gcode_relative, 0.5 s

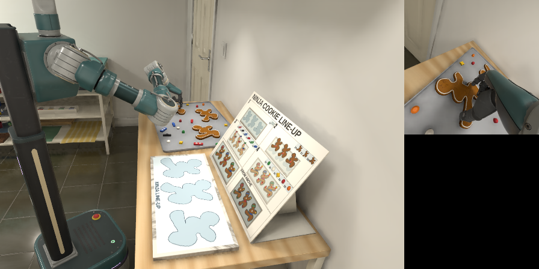R 561 -45 40, -1 0 -100, 96 -29 -1, 50, tips 15 2 126, 15 90 126, 6 44 73, -10 40 65, -21 39 59. Base. Camera -199 -1104 554, 60 65 -46, 75 -66 5

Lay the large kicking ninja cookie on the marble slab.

G91 G1 X4.4 Y6.6 Z-9.2 A-0.4 B-0.1 C-0.5 S59.0
M100 (thumb) 0.3 -3.3 -1.0
M100 (index) 0.1 4.2 -0.8
M100 (little) -0.4 0.0 0.9
